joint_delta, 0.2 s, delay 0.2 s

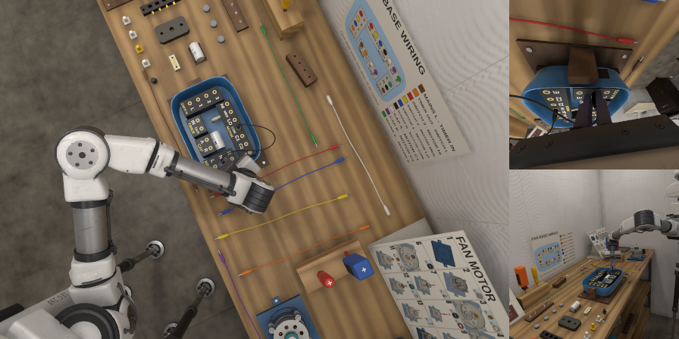R joints -42 109 106 121 -84 -98 -157, 662 16 939, 11 55 -83, -99 17 -1, 9. Torso joints 672. Base. Camera 621 -109 1943, 8 5 -100, 58 -82 0

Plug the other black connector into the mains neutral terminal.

R505495516498510510496491 B500500500
